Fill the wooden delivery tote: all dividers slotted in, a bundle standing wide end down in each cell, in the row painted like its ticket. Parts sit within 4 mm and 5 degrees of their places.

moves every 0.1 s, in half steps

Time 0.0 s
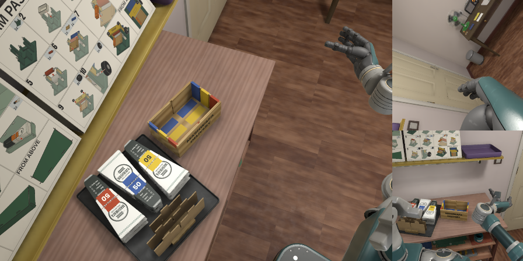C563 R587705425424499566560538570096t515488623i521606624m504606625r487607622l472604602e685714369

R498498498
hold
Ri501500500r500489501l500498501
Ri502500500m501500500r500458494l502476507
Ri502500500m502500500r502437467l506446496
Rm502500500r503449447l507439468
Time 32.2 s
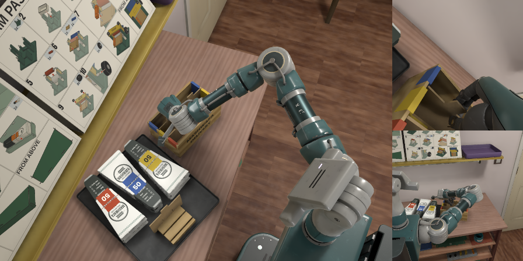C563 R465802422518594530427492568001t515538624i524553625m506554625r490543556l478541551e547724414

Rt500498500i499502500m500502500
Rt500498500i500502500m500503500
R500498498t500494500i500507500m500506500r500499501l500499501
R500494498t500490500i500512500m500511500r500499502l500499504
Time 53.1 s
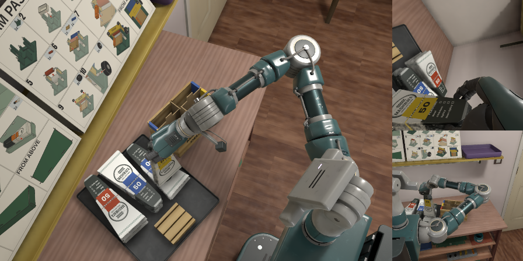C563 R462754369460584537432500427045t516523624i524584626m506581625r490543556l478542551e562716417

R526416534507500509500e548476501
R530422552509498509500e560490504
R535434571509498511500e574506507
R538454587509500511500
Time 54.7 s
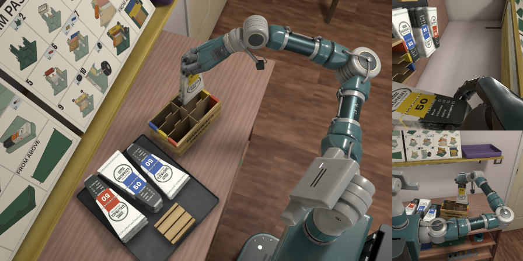C563 R488738435442564550434499425045t515523624i523583626m506581626r490543556l478542551e606728414

hold
hold
hold
R502496496
R502496496498498500500
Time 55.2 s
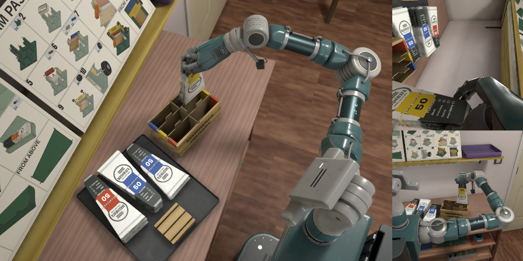C563 R488738435442564551434500425045t515523624i523583626m506581626r490543556l478542551e606728414

hold
R500494496496498498500
R502494496496498496500
R502492494494496496500
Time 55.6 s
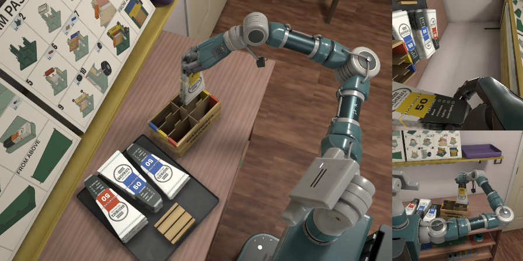C563 R488737435442566548435499424045t515523624i523583626m506581626r490543556l478542551e605728415

R502492494494496496500
R502492496494498496500
R502494496494498496500
R502494496
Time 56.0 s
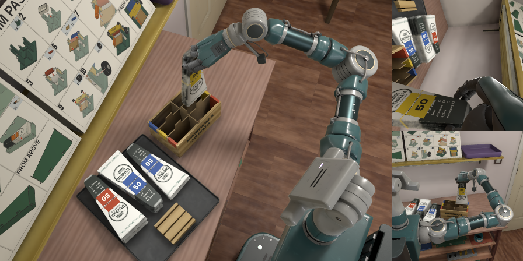C563 R489737434443570544437497423045t515523624i523583626m506581626r490543556l478542551e603727415

hold
Rt501512498i500495500m499492498
R500498496500500500500
hold
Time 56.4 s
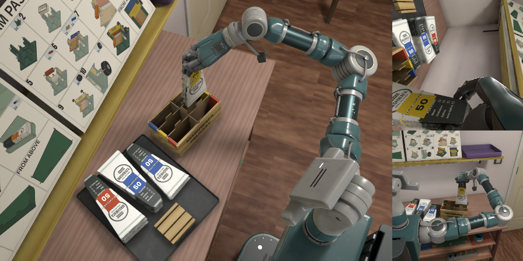C563 R489736434444570543437497422045t516522624i524583626m506581626r490543556l478542551e603727415

hold
R502498496
hold
R502500496
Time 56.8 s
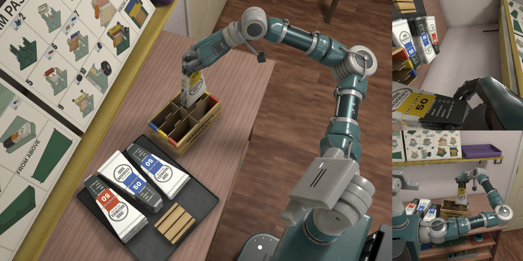C563 R489737434444571543437497422045t516522624i524583626m506581625r490543556l478542551e603727415

R502500496
R502502496498500500500
R502502496
R502506496t499512497m500493498
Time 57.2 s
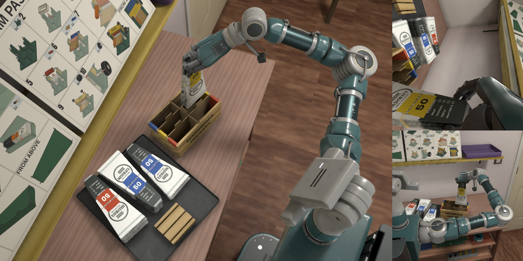C563 R489737434444571542437496422045t516522624i524583626m506581625r490543556l478542551e603727415

R502506496
R502508496
R500510496
R500510494
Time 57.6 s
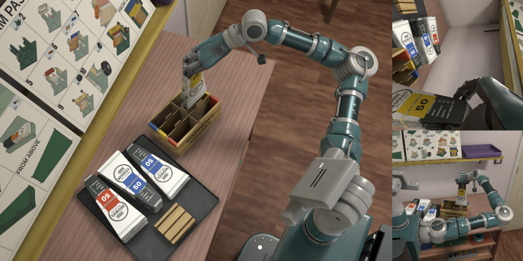C563 R489740434444571542437496422045t516522624i524583626m506581625r490543556l478542551e604728415

R500508494
hold
R500500496
hold
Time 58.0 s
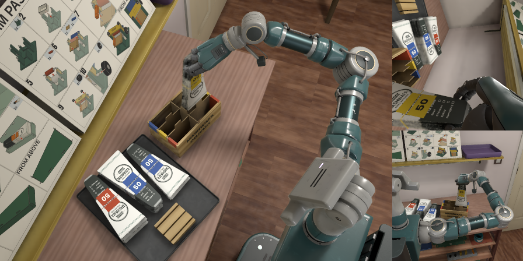C563 R489741434444571542437496422045t516522624i524583626m506581625r490543556l478542551e604728415

hold
R500500496
R500502494
R498506494500498498500
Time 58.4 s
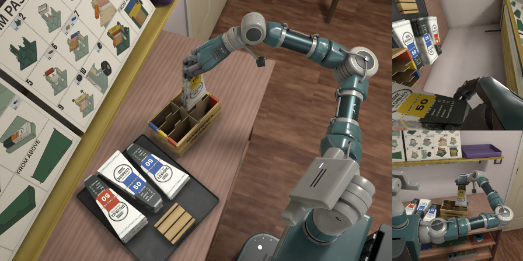C563 R489742434444571542437496422045t516522624i524583626m506581625r490543556l478542551e604728415

R498508494
R498510494
R500514494
R500518494
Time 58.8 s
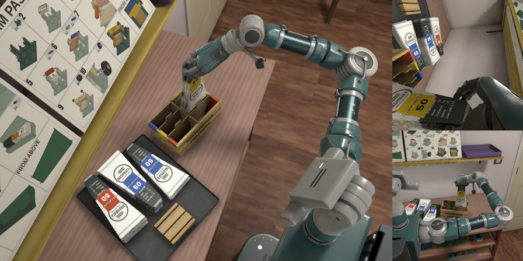C563 R488745434444572542438497422045t516522624i524583626m506581625r490543556l478542551e604728415

R500524496
R502536496
R502552498
R502564498
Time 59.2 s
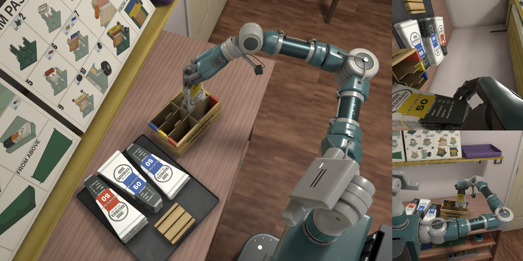C563 R488754434444572542438497422045t516522624i524583626m506581625r490543556l478542551e606730414

R502568498
R504566498
R504558496
R502542496t498512498
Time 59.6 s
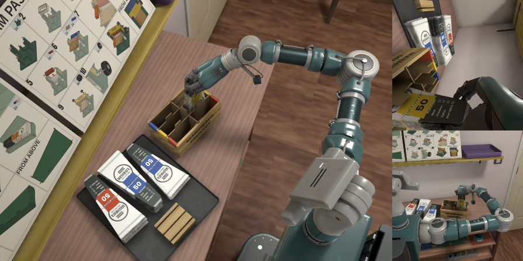C563 R489767434444572542438497422045t516522624i524583626m506581625r490543556l478542551e607731414

R500528496
R500516496
R500510496
hold
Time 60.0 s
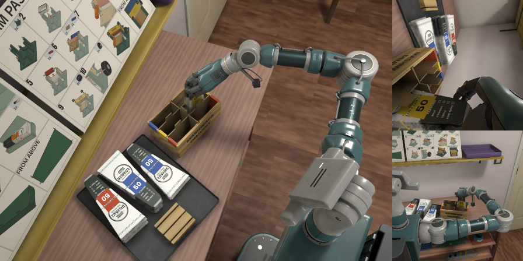C563 R489771434444572542438497422045t514522624i524583626m506581625r490543556l478542551e607732414

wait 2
R502498496t500506499i500498500m500496500
R502500496t499500500i500499500m500499500
Rt500499500i500501500m500501500
R500500496t500499500i500502500m500502500
R500500496500500498500t500498500i500503500m500503500
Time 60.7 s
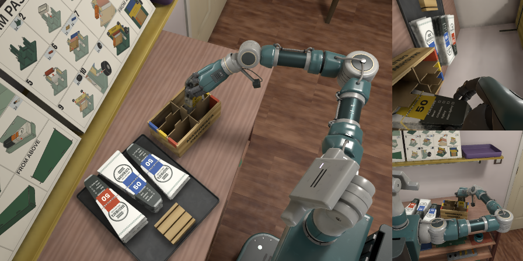C563 R489771434444572542438497422048t514520625i524584626m506583625r490543556l478542551e607732414

R500496496t500498500i500503500m500503500
R500474496t501487500i500508500m500508500r500499504l500499503
R498450496t501484500i500510500m500510500
R487428485i500507500m500507500r500498507l501498506
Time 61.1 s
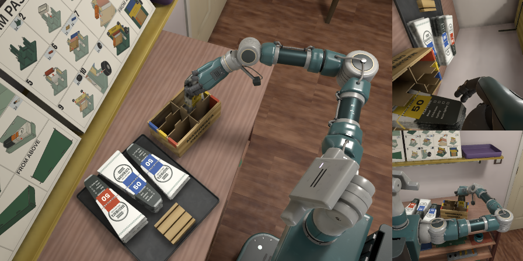C563 R489766434445572542438497422067t515510625i524592626m506590626r490542559l478541553e607732414

R468420470500502498500i500501500m500501500l500499503
R442442448498502496500i500498500m500498500r500501503
R421476432496504496500i500496500r500500502l500500502
R411504423496504494500r500500502e416488518
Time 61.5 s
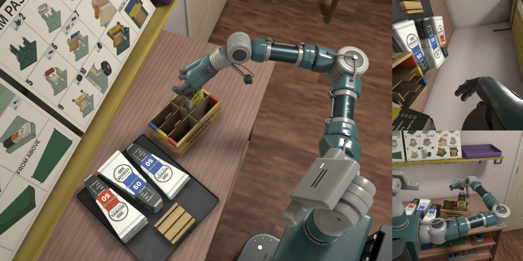C563 R481756427446574542437498423074t515503625i524593626m506592626r490541563l478540556e597730417

R411514421496504494500r500499502e411486514
R413526422496502496500l501500502e409490510
R415536424496504496500e408492503
R417542426496504496500r500500501
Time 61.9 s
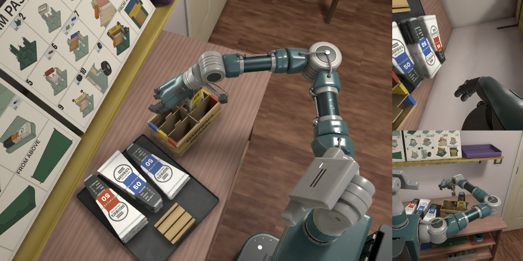C563 R462760412451577541435498424073t515503625i524591626m506591626r490541565l479539559e578727419

R419546426496504496500
R419546426496502496500
R419548428496502494500
R419546428496504494500
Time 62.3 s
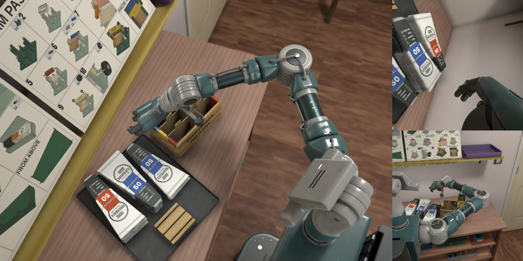C563 R443771396456580540432499426073t515503625i524591626m506591626r490541566l479539559e557728417

R419548426496504496500
R419548426496504496500e399516461
R419548428496502496500e399512453
R419546428496502496500
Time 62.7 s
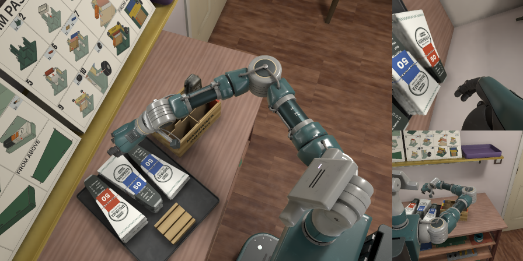C563 R426781382460583538430500428073t515503625i524591626m506591626r490541566l479539559e537730409

R419548428496504496500
R419548430496504496500
R421548430496504496500
R424550434496502496500
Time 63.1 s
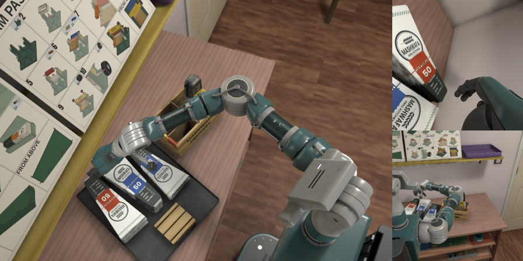C563 R409791368465586537428500430073t515503625i524591626m506591626r490541566l479539559e518736396

R432552439498502496500
R453550457
R472540474e469524454
R489522491500500502500
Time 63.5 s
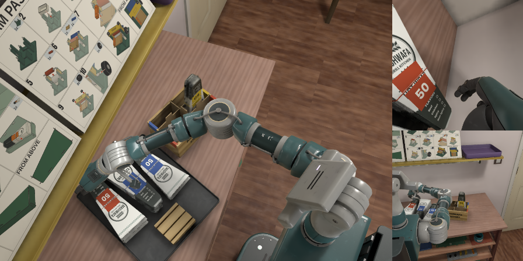C563 R398801359467587536428501431073t515503625i524591626m506591626r490541566l479539559e507743382

hold
hold
hold
hold
